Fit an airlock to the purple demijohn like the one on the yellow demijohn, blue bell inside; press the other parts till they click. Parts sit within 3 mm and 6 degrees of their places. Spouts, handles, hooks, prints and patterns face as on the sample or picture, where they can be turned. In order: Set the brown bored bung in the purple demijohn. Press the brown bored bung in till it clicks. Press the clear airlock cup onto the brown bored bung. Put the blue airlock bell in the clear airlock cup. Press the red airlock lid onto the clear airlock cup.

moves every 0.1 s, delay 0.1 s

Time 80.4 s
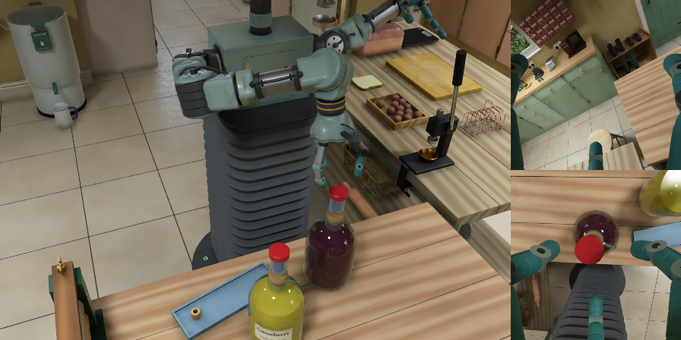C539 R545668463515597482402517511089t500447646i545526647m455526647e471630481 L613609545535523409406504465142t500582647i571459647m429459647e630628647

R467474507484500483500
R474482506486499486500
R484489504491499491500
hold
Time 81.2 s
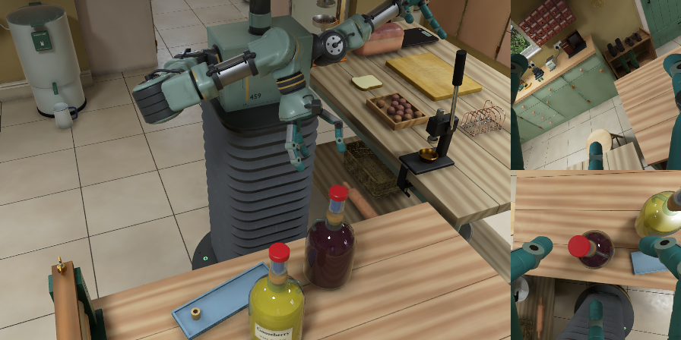C539 R535659465534587464408538505100t500442646i550529647m450529646e449632479 L613609545535523409406504465142t500582647i571459647m429459647e631629647

hold
hold
hold
hold
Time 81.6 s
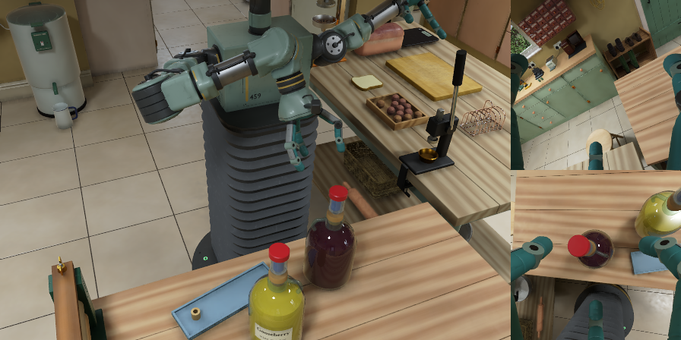C539 R534659465534587464408538505100t500442646i550529647m450529646e449632479 L613609545535523409406504465142t500582647i571459647m429459647e630628647

R498499501
hold
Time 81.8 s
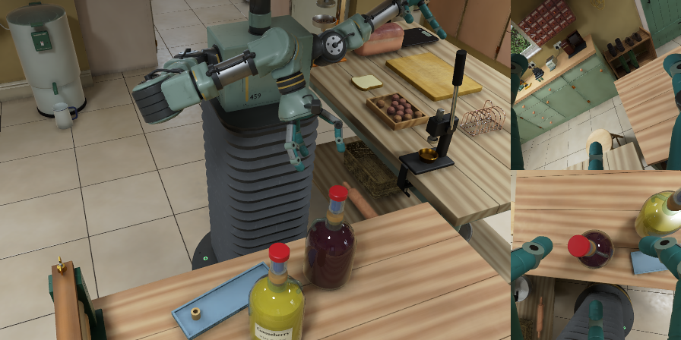C539 R534659465534587464408538505100t500442646i550529647m450529646e449632479 L613609545535523409406504465142t500582647i571459647m429459647e630628647

hold
hold
hold
hold
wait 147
done
